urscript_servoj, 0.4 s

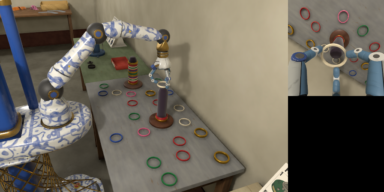R joints -13 41 -18 64 4 76 -96, 629 -3 262, 1 -13 -99, -8 99 -13, 62, tips 0 -47 149, 30 19 134, -29 18 134. Torso joints 556. Base. Camera 168 -989 837, 29 80 -52, 95 -33 2
servoj([-0.2226, 0.7107, -0.3119, 1.1135, 0.0702, 1.3287, -1.6831])
rq_move(144)
set_thumb([0.000, -0.047, 0.149])
set_index([0.030, 0.019, 0.134])
set_middle([-0.029, 0.018, 0.134])
set_torso([0.556])
set_base([0.000, 0.000, 0.0000])

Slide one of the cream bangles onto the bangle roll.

servoj([-0.2259, 0.7248, -0.3074, 1.0963, 0.0738, 1.3290, -1.6748])
rq_move(171)
set_thumb([0.000, -0.040, 0.148])
set_index([0.025, 0.014, 0.132])
set_middle([-0.026, 0.016, 0.132])
set_base([0.000, 0.000, 0.0003])
